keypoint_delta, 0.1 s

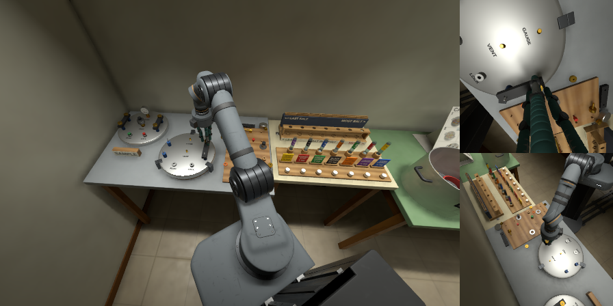R -128 721 672, 0 100 0, -31 0 95, 33. Base. Head -28 51. Camera 832, 0 78 63, 100 0 0

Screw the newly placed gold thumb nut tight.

R500500501523500513477501484 B500500500
